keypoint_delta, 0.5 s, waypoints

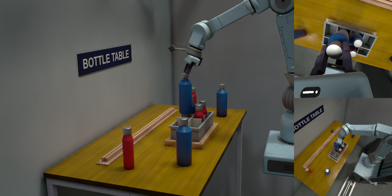R 151 236 1491, -40 92 -2, -6 0 100, 31. Base. Camera 515, -1 22 98, 100 4 0

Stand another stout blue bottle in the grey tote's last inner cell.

R500553500498499531502500468 B500500500
